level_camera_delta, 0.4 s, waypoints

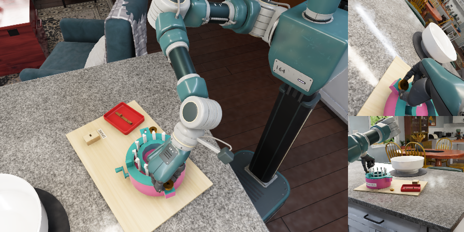R -19 613 309, -2 100 6, -78 2 -63, 10, tips 14 29 124, 16 65 125, 6 43 71, -9 40 63, -21 40 56. Base. Camera 721, 0 75 66, 100 1 0

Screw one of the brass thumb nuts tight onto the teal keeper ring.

R501499499498599506490t501512497i501487496m500500496r500500496l500500497 B500500500
